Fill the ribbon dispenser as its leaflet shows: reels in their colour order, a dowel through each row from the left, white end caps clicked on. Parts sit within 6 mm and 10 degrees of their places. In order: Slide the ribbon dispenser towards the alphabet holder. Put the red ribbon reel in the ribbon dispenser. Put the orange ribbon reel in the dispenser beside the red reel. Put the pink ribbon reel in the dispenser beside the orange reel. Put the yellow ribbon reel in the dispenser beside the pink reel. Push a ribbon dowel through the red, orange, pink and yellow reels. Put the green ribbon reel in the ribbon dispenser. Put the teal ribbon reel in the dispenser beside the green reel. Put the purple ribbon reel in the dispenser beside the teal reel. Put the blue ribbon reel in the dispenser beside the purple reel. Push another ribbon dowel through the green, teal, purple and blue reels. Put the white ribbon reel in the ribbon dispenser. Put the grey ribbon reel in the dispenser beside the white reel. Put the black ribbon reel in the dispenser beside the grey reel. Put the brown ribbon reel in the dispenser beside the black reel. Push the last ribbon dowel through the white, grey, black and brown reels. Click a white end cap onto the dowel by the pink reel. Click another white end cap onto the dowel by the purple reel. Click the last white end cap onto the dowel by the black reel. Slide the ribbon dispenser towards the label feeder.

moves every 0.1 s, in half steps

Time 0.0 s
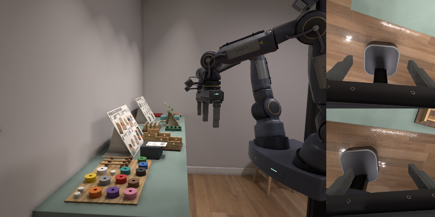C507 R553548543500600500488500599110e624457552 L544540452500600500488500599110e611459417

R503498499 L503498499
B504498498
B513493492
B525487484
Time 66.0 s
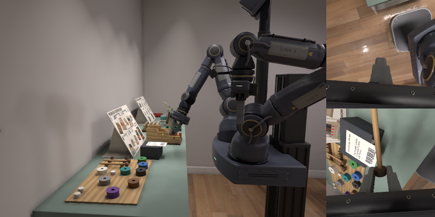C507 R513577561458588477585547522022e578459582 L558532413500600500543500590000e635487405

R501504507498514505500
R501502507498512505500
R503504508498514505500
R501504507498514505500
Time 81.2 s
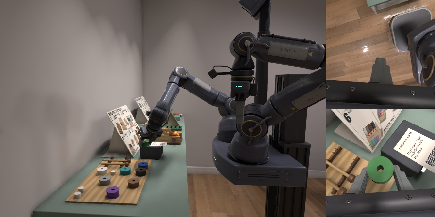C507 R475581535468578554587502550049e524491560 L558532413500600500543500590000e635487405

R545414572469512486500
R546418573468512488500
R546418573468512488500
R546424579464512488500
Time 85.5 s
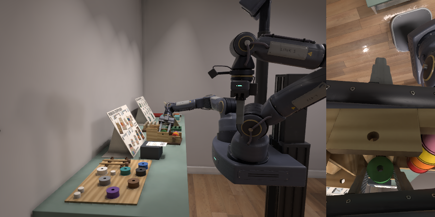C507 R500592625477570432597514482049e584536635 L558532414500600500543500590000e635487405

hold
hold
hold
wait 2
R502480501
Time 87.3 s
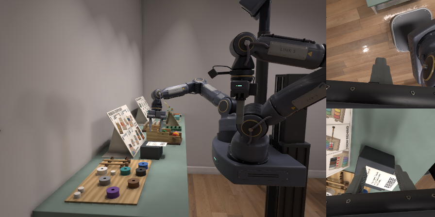C507 R486578576495597478595512529056e562508624 L558532414500600500543500590000e635487405

R467514387535476509500
R468514390535476511500
R468514390534476513500
R467514387535476515500
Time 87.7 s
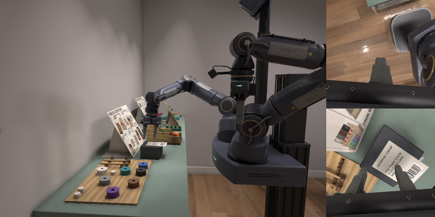C507 R479582552489599503587509549056e540503607 L558532413500600500543500590000e635487405

R467512387535478515500
R468512385534478517500
R467514387530476520500
R466514384530476522500e441520371
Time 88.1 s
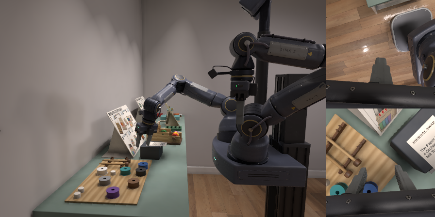C507 R471585527474593524576505565056e523503581 L558532413500600500543500590000e635487405

R466514384531478523500e452526363
R466516384531478525500e467528358
R468514390528478526500e481530365
R472512400524480524500
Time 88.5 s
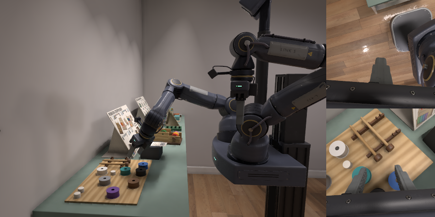C507 R463589502453580538563501577056e515510551 L558532413500600500543500590000e635487405

R477508420519484522500
R483506444512488516500
R489504465507492510500
R495502482502496505500
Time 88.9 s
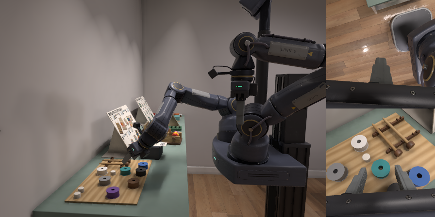C507 R459590491443571540558500582056e515514534 L558532413500600500543500590000e635487405

hold
hold
hold
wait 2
R502500505
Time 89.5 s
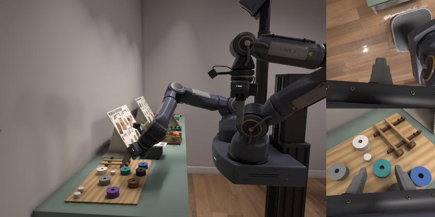C507 R459590490442571540557500582056e515514533 L558532413500600500543500590000e635487405

R504500506
hold
hold
hold
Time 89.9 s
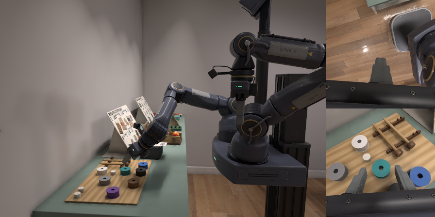C507 R459591491442571540557500582056e515514534 L558532413500600500543500590000e635487405

R498512504
R493528506
R490540509502498501500
R489542510
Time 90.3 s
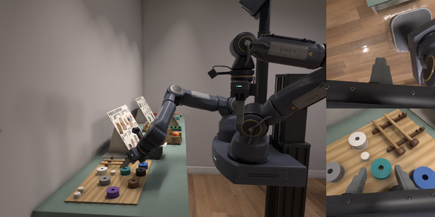C507 R457597492442570540557500582056e514518533 L558532413500600500543500590000e635487405

R491538509
R491532509
R492526508
R495520507
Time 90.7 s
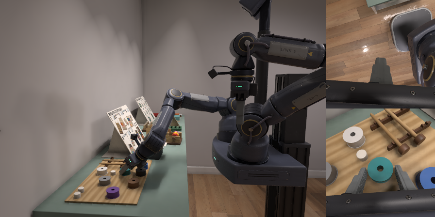C507 R455604493442570540557500582056e514523533 L558532413500600500543500590000e635487405

R498512504
hold
hold
R501498503500500500460
R501498503500500500460
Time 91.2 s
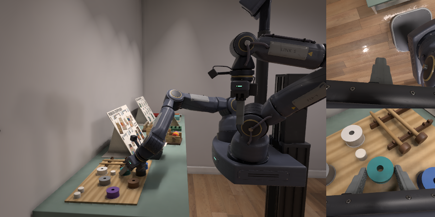C507 R455606494442570540556500583056e513524532 L558532413500600500543500590000e635487405

R501498503500500500460
R502498501500500500460
R502498501500500500490
R502498501500500500490
R501498503500500500490
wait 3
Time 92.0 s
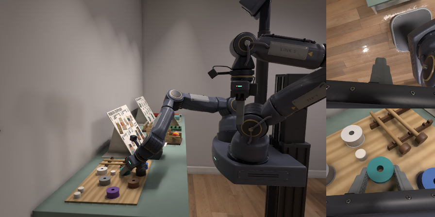C507 R454606494442570540556499583049e513524533 L558532413500600500543500590000e635487405

hold
hold
R502480501
R505456502497502501500
R511430514495504498500
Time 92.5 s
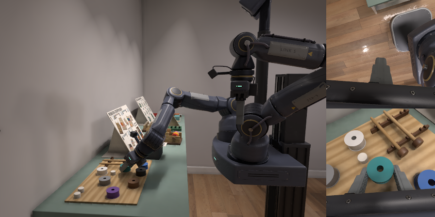C507 R455599494442571540557500582049e514521534 L558532413500600500543500590000e635487405

R519416532492506492500e502444554
R532424562487512485500
R545440590479516478500
R553454607476520476500
